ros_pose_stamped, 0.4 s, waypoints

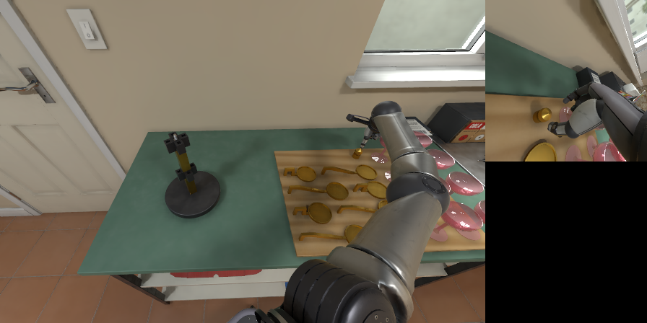R 289 -770 95, 0 0 -100, 19 -98 0, 29, tips 13 11 104, 13 67 106, 5 37 62, -8 34 56. Base. Head -37 46. Camera 114 -51 576, 56 -41 -72, -60 -80 0
pose: {position: {x: 0.2886, y: -0.7704, z: 0.0948}, orientation: {x: 0.995, y: 0.095, z: 0.000, w: 0.000}}
gripper: {position: 0.0286}
thumb: {thumb_x: 0.0128, thumb_y: 0.0108, thumb_z: 0.1042}
index: {index_x: 0.0126, index_y: 0.0674, index_z: 0.1057}
middle: {middle_x: 0.0048, middle_y: 0.0367, middle_z: 0.0622}
ring: {ring_x: -0.0083, ring_y: 0.0341, ring_z: 0.0556}
base: {forward: 0.0000, left: 0.0000, turn_left: 0.000}
head: {pan: -0.641, tilt: 0.802}

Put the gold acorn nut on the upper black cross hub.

pose: {position: {x: 0.2912, y: -0.7706, z: 0.0455}, orientation: {x: 0.996, y: 0.090, z: 0.000, w: 0.000}}
thumb: {thumb_x: 0.0129, thumb_y: 0.0107, thumb_z: 0.1042}
index: {index_x: 0.0126, index_y: 0.0673, index_z: 0.1057}
middle: {middle_x: 0.0048, middle_y: 0.0360, middle_z: 0.0623}
ring: {ring_x: -0.0082, ring_y: 0.0340, ring_z: 0.0560}
base: {forward: -0.0002, left: -0.0001, turn_left: 0.000}
